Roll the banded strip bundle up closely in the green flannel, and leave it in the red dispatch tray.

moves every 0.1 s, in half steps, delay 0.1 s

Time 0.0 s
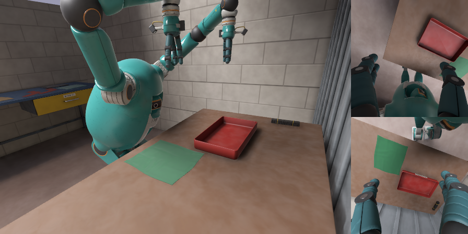C520 R496510421500600500524500597126t500425646i512574647m488574647e444474374 L560513476499600500476500403126t500575645i512426647m488426647e535477542

hold
B500500495
B500500483
B501500467
B501499451
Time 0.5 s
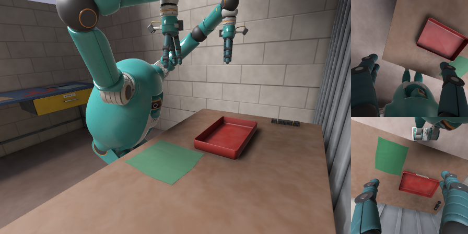C520 R494510419500600500527500596126t500425646i512574647m488574647e441474374 L560513472499600500473500404126t500575645i512426647m488426647e536477540

B501499440
B501499433
B501500430
B501500432
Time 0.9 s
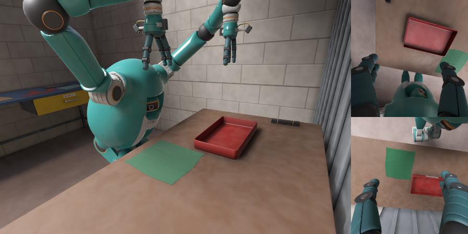C520 R481510409500600500544500590126t500425646i512574647m488574647e422474374 L554513449499600500456500410126t500575645i512426647m488426647e543477522

B501500440
B500499451
B500499465
B500500482
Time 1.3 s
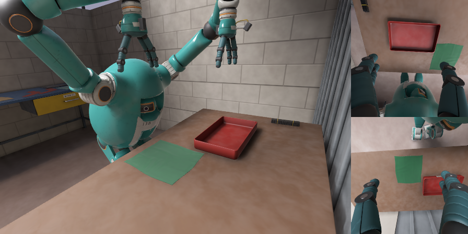C520 R466510402500600500558500581126t500425646i512574647m488574647e401474378 L546513429499600501441500419126t500575645i512426647m488426647e547477502

hold
hold
hold
hold
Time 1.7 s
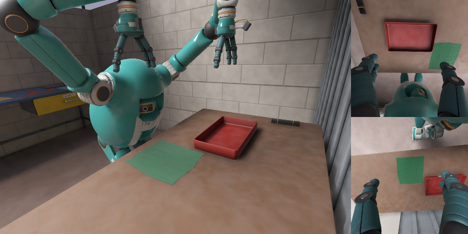C520 R465510402500600500560500580126t500425646i512574647m488574647e398474380 L545513427499600500440500420126t500575645i512426647m488426647e547477499

hold
hold
Rt500501500i500499500m500499500 L504502501t500499500i500501500m500501500
Rt500509500i500491500m500491500 L520514507t500491500i500509500m500509500
Rt500512500i500488500m500488500 L541528514499498502500t500488500i500512500m500512500
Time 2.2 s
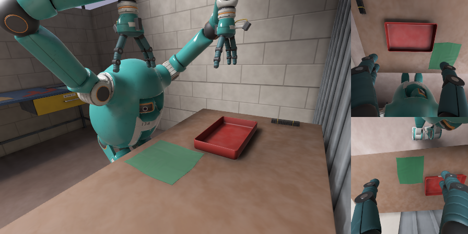C520 R465510402500600500560500580126t500425646i512573647m488573647e398474380 L545513427499600500440500420126t500575645i512426647m488426647e547477499

Rt500511500i500489500m500489500 L565544525496498502500t500489500i500511500m500511500
Rt500508499i500490499m500490499 L584554531496498502500t500492500i500511500m500511500
Rt500506500i500489500m500489500 L592562535496496502500t500493500i500511500m500511500
Rt500506500i500489500m500489500 L593564533496496502500t500494500i500511500m500511500
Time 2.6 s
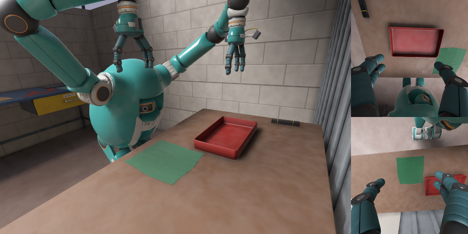C520 R465510402500600500560500580104t500439646i512559647m488559647e398474380 L558521432498600498441498419104t500562646i512440647m488440647e554482505

Rt500506500i500488500m500488500 L594562535497496503500t500494500i500511500m500511500e527536536
Rt500507500i500489500m500489500 L596562536497496503500t500494500i500511500m500511500e522532530
Rt500508500i500489500m500489500 L594562535t500493500i500511500m500511500
Rt500508500i500488500m500488500 L594564535497498500500t500492500i500511500m500511500
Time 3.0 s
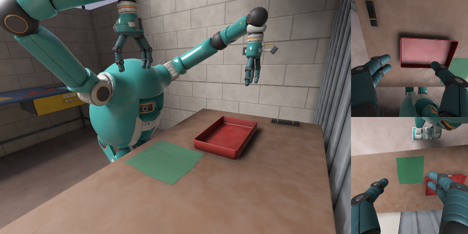C520 R465510402500600500560500580082t500446646i512545647m488545647e398474380 L578535439496600496444494418083t500554646i512454647m488454647e560491513

Rt500509500i500488500m500488500 L594562535494496500500t500491500i500505500m500505500
Rt500509500i500488500m500488500 L596562536496496502500t500491500i500505500m500505500
Rt500509500i500488500m500488500 L593562536496498502500t500491500i500504500m500504500
Rt500511500i500487500m500487500 L591564532496498502500t500491500
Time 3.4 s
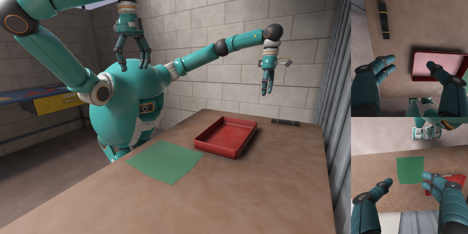C520 R465510402500600500560500580059t500456646i512532647m488532647e398474380 L598548447495600493446491417064t500544646i512463647m488463647e565500515

Rt500512500i500489500m500489500 L588566529497496500500t500494499i500507499m500507499
Rt500512500i500494500m500494500 L584570523497496500500t500498500i500501500m500501500
Rt500513500i500496500m500496500 L572570512t500499500i500499500m500499500
Ri500499500m500499500 L558566500t500499500
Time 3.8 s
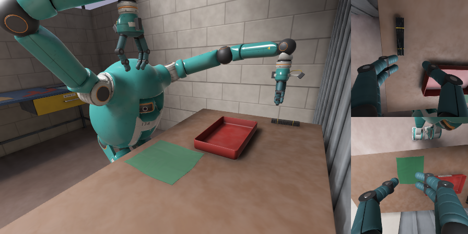C520 R465510402500600500560500580032t500470646i512519647m488519647e398474380 L617563453493599490448488416050t500536646i512468647m488468647e567510510

Rt500507498i500493498m500493498 L539554492
Rt500504500i500499500m500499500 L522540490
Rt500506499i500496499m500496499 L511522494
Rt500511497i500493498m500493498 L504510498
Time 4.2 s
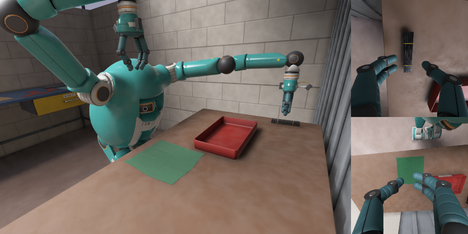C520 R465510402500600500560500580018t500480645i512515646m488515646e398474380 L626575452493599489448487416052t500535646i512466647m488466647e565521494

Rt500501500i500502500m500502500
hold
hold
hold
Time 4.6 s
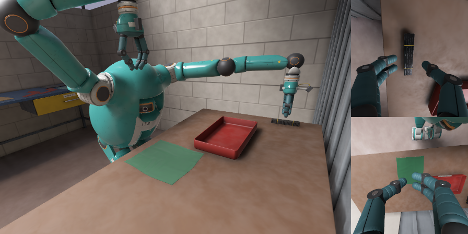C520 R465510402500600500560500580013t500484645i512514646m488514646e398474380 L627576452494599489448488416052t500535646i512466647m488466647e564523492

hold
hold
L500508500499498502500t500495500i500505500m500505500e495510485
L500518500e490520475
L500526500t500495500i500505500m500505500e496520486
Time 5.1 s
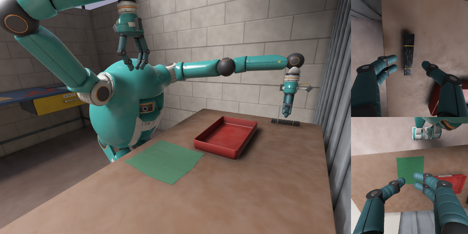C520 R465510402500600500560500580017t500483645i512517646m488517646e398474380 L627576452494599489448487415050t500534646i512467647m488467647e564523491

L502526501t500495500i500505500m500505500e503514505
L502524501t500495500i500505500m500505500e505510512
L500522500500500500500t500494500i500505500m500505500e508506515
L500518500t500495500i500505500m500505500e507504514
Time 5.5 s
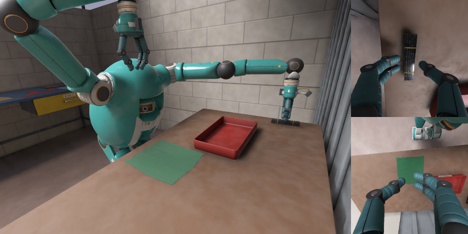C520 R465510402500600500560500580017t500483645i512517646m488517646e398474380 L627582452493599489449487415037t500528646i512473647m488473647e564526490

L500516500t500495500i500505500m500505500
L500508500t500495500i500505500m500505500
L500504500t500499500i500505500m500505500
Lt500501500i500505500m500505500
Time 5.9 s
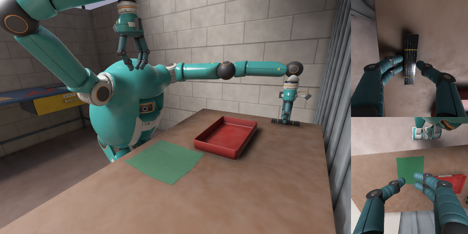C520 R465510402500600500560500580017t500483645i512517646m488517646e398474380 L627585451493599489448487415026t500523646i512479647m488479647e565527492

Lt500495498i500503499m500503499
Lt500485495i500508497m500508497
Lt500477491i500513495m500513495
Lt500476490i500515494m500515494
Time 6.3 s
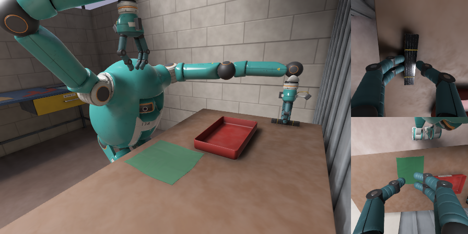C520 R465510402500600500560500580017t500483645i512517646m488517646e398474380 L627585452493599489448487415023t500521645i512481647m488482647e565527492

Li500516494m500516494
Lt500478491
hold
L496486499
L491462495
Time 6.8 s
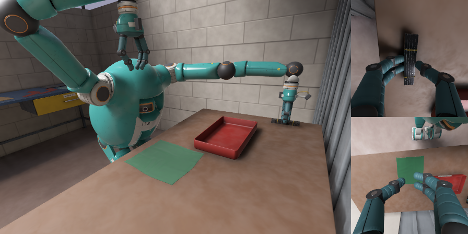C520 R465510402500600500560500580017t500483645i512517646m488517646e398474380 L627585452493599489448487415021t500520645i512481646m488481646e565527492

L479438490
L463424484
L452434479500490500500
L443456474500476500500
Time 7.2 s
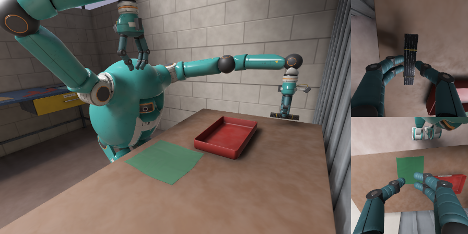C520 R465510402500600500560500580017t500483645i512517646m488517646e398474380 L623574450493599489448487415021t500520645i512481647m488481647e567518501

L433478471499466502500
L424492468497462500500
L418500466498462499500
L415500463500462500500
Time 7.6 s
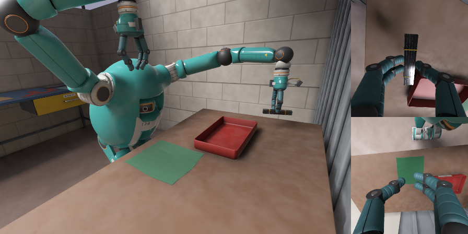C520 R465510402500600500560500580017t500483645i512517646m488517646e398474380 L609569444496599488468487406021t500520645i512481647m488481647e567510512

L417500462499462502500
L418500463499462502500e493476499
L418500466499462502500e491472492
L417498465499462502500
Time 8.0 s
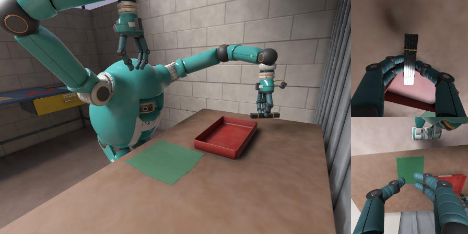C520 R465510402500600500560500580017t500483645i512517646m488517646e398474380 L591570436500599487495487401021t500520645i512481647m488481647e566505514

L418500463499462502500
L418502463500462500500
L417500465500462500500
L417500465499464502500
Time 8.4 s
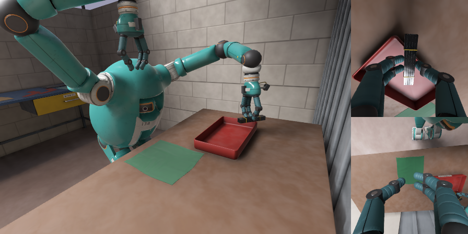C520 R465510402500600500560500580017t500483645i512517646m488517646e398474380 L573570429503599487523487404021t500520645i512481647m488481647e564500510

L418500463499462502500e480478453
L418500463500462503500e475476446
L417500465500462503500e472476447
L417500465499462502500
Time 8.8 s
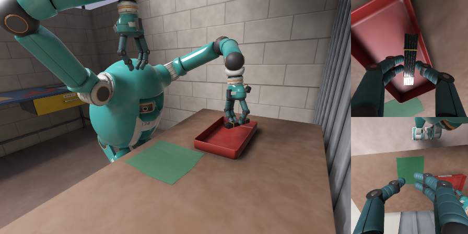C520 R465510402500600500560500580017t500483645i512517646m488517646e398474380 L556571421506599489548487413021t500520645i512481647m488481647e560496500

L417500465500462500500
L420500464500464500500
L428500469500468500500
L446500477499474502500
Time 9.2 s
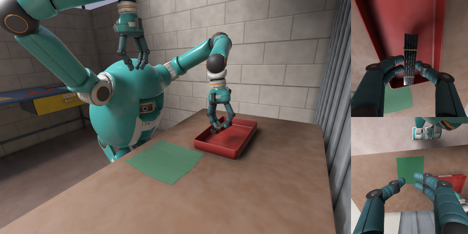C520 R465510402500600500560500580017t500483645i512517646m488517646e398474380 L538571414509599491570487430021t500520645i512481647m488481647e553492488

L465498485499482502500
L482498493
L494498498500498500500
hold
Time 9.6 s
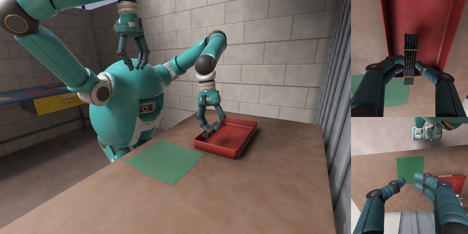C520 R465510402500600500560500580017t500483645i512517646m488517646e398474380 L530571410510599492579487440021t500520645i512481647m488481647e549491482

hold
B499499500
B497495500
B494489500
B491482500
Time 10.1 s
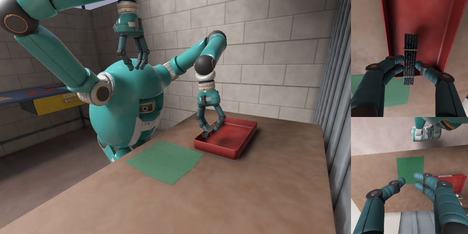C520 R464510402500600500560500580017t500483645i512517646m488517646e397474379 L529572410510599492579487440021t500520645i512481647m488481647e548491482

B488477500
B486473501
B484470501
B483467500
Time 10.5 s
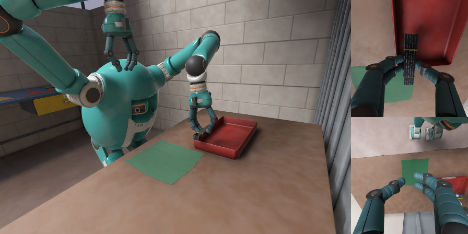C520 R455510397500600500560500580017t500483645i512517646m488517646e388474375 L520571406510599492579487440021t500520645i512481647m488481647e538491477

B482465500
B481464500
B481464500
B482465500
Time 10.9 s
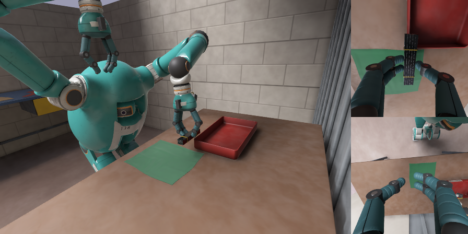C520 R440510390500600500560500580017t500483645i512517646m488517646e373474368 L505571398510599492579487440021t500520645i512481647m488481647e523491470

B483467501
B485471501
B487475500
B490480500
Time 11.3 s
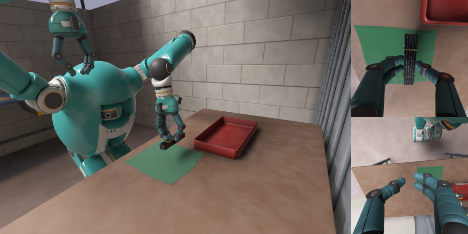C520 R425510383500600500559500580017t500483645i512517646m488517646e359474361 L490571391510599492579487441021t500520645i512481647m488481647e509491463

B492485500
B495491500
Lt500480492i500517493m500517493
hold
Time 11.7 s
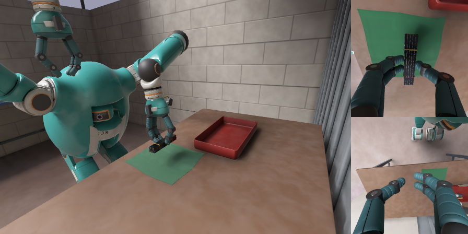C520 R418510380500600500559500580017t500483645i512517646m488517646e351474357 L483571388510599492579487441021t500520645i512481647m488481647e502491460

hold
hold
hold
hold
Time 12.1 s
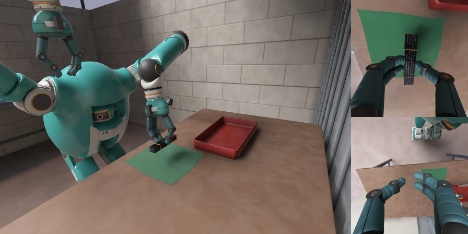C520 R419510380500600500559500580017t500483645i512517646m488517646e352474357 L484571388510599492579487441021t500520645i512481647m488481647e502491460

R501500498
R500500494501500498500
R498498487501500496500
R497498482502500494500e486508495
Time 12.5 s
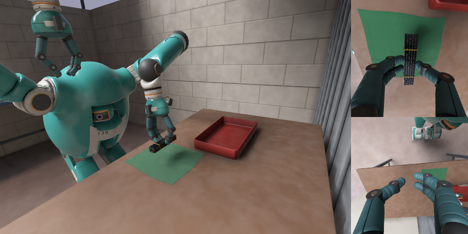C520 R419510379500600500559500580017t500483645i512517646m488517646e351474357 L483571388510599492579487441021t500520645i512481647m488481647e502491460

R498498475502500494500e481508497
R498498469502500491500e478512494
R496498462504500490500e477518490
R494500455504498490500e475522486
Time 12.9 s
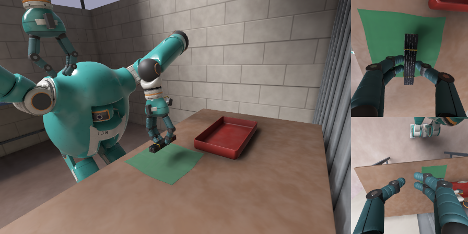C520 R418510374505600502559495580017t500483645i512517646m488517646e348476356 L483571388510599492579487441021t500520645i512481647m488481647e502491460

R494502452505498488500e473524485
R495504448506498487500e472528483
R495508445506496487500e475534480
R496512441505494486500e476538479
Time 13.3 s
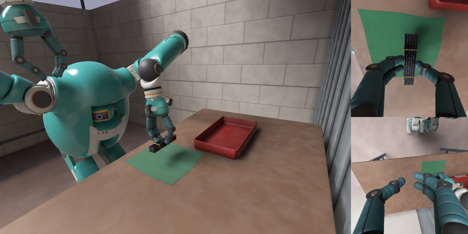C520 R418510364514599507557487581017t500483645i512517646m488517646e342482352 L483571388510599492579487441021t500520645i512481647m488481647e502491460

R497518439505492486500e479542476
R500524439506490487500e483546474
R503530442508490485500e487548473
R507536443506488487500e491552471
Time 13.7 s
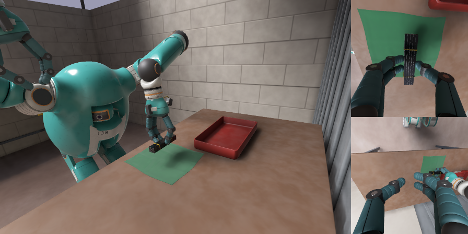C520 R417514352523596513550477583017t500483645i512517646m488517646e337491347 L483571388510599492579487441021t500520645i512481647m488481647e502491460

R512542447505484488500e501552469
R521550452505480488500e508554467
R528554458503478487500e515552468
R536558465504476490500e522550469
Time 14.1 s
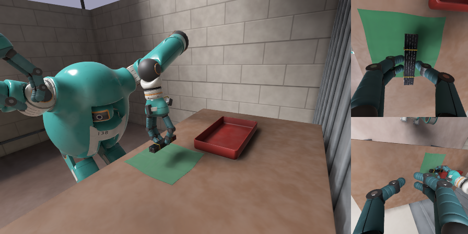C520 R421523341531593521537468587017t500483645i512517646m488517646e337502340 L483571388510599492579487441021t500520645i512481647m488481647e502491460

R542562473502472491500e533548468
R554564481499468492500e542546467
R557568489497466495500e550540470
R557562499495466496500e554530475
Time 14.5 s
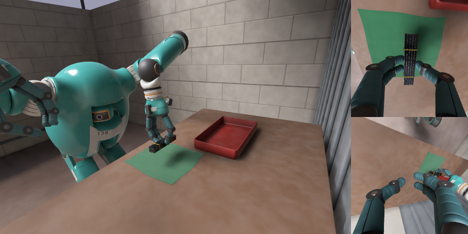C520 R430536335532590529516464592017t500483645i512517646m488517646e344513333 L483571388510599492579487441021t500520645i512481647m488481647e502491460

R562560509494464495500e559528478
R562556514493464496500e561522482
R561554519489462498500e566510486
R560550523487462499500e567504490
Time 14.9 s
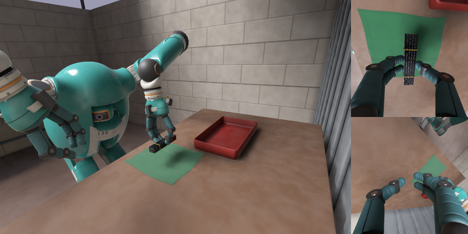C520 R443548337526590534490468594017t500483645i512517646m488517646e357519328 L483572388510599492579487441021t500520645i512481647m488481647e502491460

R558546524486462501500e569498494
R553542525483462501500e565492498
R548536524482464500500e560486502
R544532523482464503500e557484505
